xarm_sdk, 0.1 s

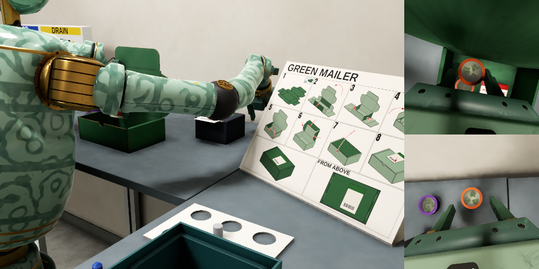R 753 -334 52, 52 9 -85, 18 -98 0, 80. L 462 51 76, 40 -1 -92, -4 -100 -1, 55. Base. Camera -390 -905 392, 77 56 -30, 59 -81 -1
right.set_servo_cartesian([753.2, -334.5, 51.6, 180.0, -32.2, 10.1])
right.set_gripper_position(615)
left.set_servo_cartesian([461.8, 50.7, 76.3, -179.3, -23.4, -2.5])
left.set_gripper_position(426)
base.move(0.0, 0.0, 0.0)

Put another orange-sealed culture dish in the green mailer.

right.set_servo_cartesian([758.1, -333.3, 43.1, 180.0, -32.2, 10.1])
left.set_servo_cartesian([470.2, 50.2, 41.5, -179.7, -23.8, -2.4])
left.set_gripper_position(407)
